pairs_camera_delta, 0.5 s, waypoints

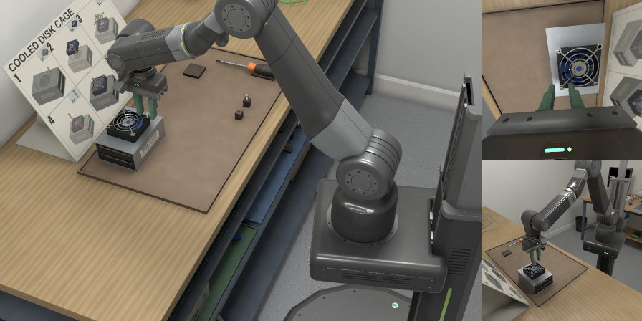R -236 -122 1850, 1 70 71, -91 -29 30, 26. Base. Camera 1317, -3 -71 -70

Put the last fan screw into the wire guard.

position x=+15 y=-24 z=-12 rotation rx=+0.0 ry=+0.0 rz=+0.0 | base forward=+0 left=+0 turn_left=+0.0
